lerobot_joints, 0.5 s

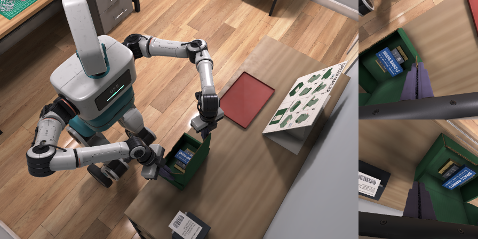R joints 132 33 -126 108 -81 49 44, 543 -110 134, 46 21 -87, -42 91 -1, 2. L joints 107 20 -90 69 -78 100 31, 546 119 160, 3 0 -100, 32 95 1, 2. Torso joints 296. Base. Camera 795 -418 1348, -28 39 -88, 79 62 2
{"right_j1.pos": 131.8, "right_j2.pos": 33.4, "right_j3.pos": -126.3, "right_j4.pos": 107.5, "right_j5.pos": -81.0, "right_j6.pos": 48.6, "right_j7.pos": 44.0, "right_grip.pos": 2, "left_j1.pos": 107.1, "left_j2.pos": 20.5, "left_j3.pos": -90.3, "left_j4.pos": 69.2, "left_j5.pos": -78.3, "left_j6.pos": 99.9, "left_j7.pos": 30.7, "left_grip.pos": 2, "t1.pos": 295.9, "forward.pos": 0.0, "left.pos": 0.0, "turn_left.pos": 0.0}

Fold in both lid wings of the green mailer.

{"right_j1.pos": 132.2, "right_j2.pos": 22.6, "right_j3.pos": -126.8, "right_j4.pos": 119.8, "right_j5.pos": -109.9, "right_j6.pos": 57.2, "right_j7.pos": 101.7, "right_grip.pos": 0, "left_j1.pos": 109.0, "left_j2.pos": 26.1, "left_j3.pos": -92.5, "left_j4.pos": 89.9, "left_j5.pos": -85.1, "left_j6.pos": 90.8, "left_j7.pos": 67.8, "left_grip.pos": 0, "t1.pos": 296.5, "forward.pos": 0.0, "left.pos": 0.0, "turn_left.pos": 0.0}
